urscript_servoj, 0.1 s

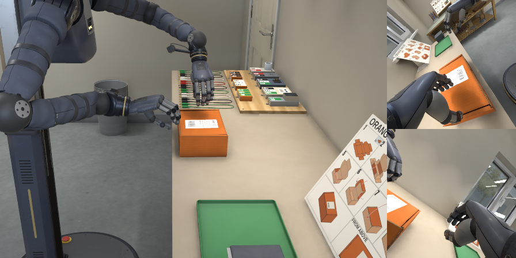R joints -21 55 -40 135 -64 -58 95, 385 -217 1008, 69 0 -72, 72 0 69, 18, tips 15 30 124, 21 63 125, 4 63 125, -13 64 122, -27 66 109. L joints 66 42 -86 99 90 -48 -35, 486 81 979, 1 0 -100, -13 99 0, 65, tips 15 -7 124, 21 -87 126, 4 -87 126, -13 -88 122, -28 -89 109. Torso joints 836. Base. Camera 361 -1421 1505, 7 92 -40, 100 -6 3
servoj([-0.3713, 0.9600, -0.7049, 2.3647, -1.1247, -1.0125, 1.6621]) # right
rq_move(208) # right
set_thumb([0.015, 0.030, 0.124]) # right
set_index([0.021, 0.063, 0.125]) # right
set_middle([0.004, 0.063, 0.125]) # right
set_ring([-0.013, 0.064, 0.122]) # right
set_little([-0.027, 0.066, 0.109]) # right
servoj([1.1521, 0.7411, -1.5080, 1.7251, 1.5754, -0.8292, -0.6047]) # left
rq_move(82) # left
set_thumb([0.015, -0.007, 0.124]) # left
set_index([0.021, -0.087, 0.126]) # left
set_middle([0.004, -0.087, 0.126]) # left
set_ring([-0.013, -0.088, 0.122]) # left
set_little([-0.028, -0.089, 0.109]) # left
set_torso([0.836])
set_base([0.000, 0.000, 0.0000])

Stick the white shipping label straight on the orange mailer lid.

servoj([-0.3728, 0.9609, -0.7045, 2.3651, -1.1258, -1.0132, 1.6635]) # right
servoj([1.1141, 0.9365, -1.4699, 1.8824, 1.5938, -0.7827, -0.5930]) # left
rq_move(80) # left
set_middle([0.004, -0.087, 0.125]) # left
set_little([-0.027, -0.089, 0.109]) # left
